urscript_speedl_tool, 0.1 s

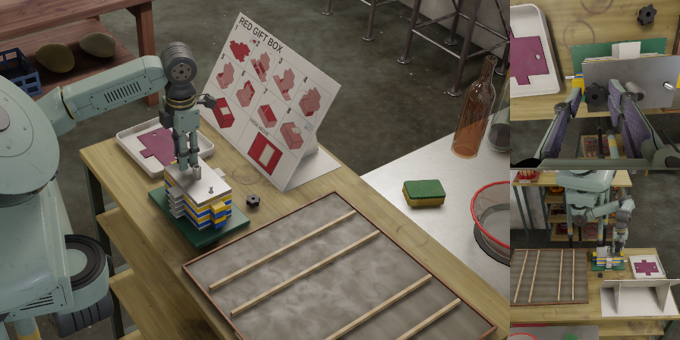R -137 994 1219, 0 100 0, 52 0 -86, 41. Base. Camera 1126, 2 65 76, 100 -3 0

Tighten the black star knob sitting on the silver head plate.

speedl(in_tool([0.000, 0.000, 0.000, 0.00, 0.01, -2.10]), a=5)
rq_move(168)
set_base([0.000, 0.000, 0.00])
